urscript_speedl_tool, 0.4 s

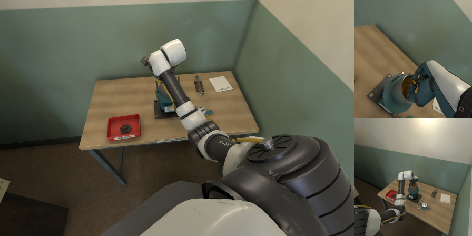R -54 517 606, 0 100 0, -28 0 96, 7, tips 18 31 106, 18 63 108, 6 43 74, -10 40 66, -22 39 59. Base. Head -36 54. Camera 732, 0 81 59, 100 0 0

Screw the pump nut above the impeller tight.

speedl(in_tool([-0.019, -0.039, 0.000, 0.00, 0.00, 0.00]), a=5)
rq_move(237)
set_thumb([0.000, 0.000, 0.000])
set_index([0.000, 0.000, 0.000])
set_middle([0.000, 0.000, 0.000])
set_ring([0.000, 0.000, 0.000])
set_little([0.000, 0.000, 0.000])
set_base([0.000, 0.000, 0.000])
set_head([0.00, 0.00])
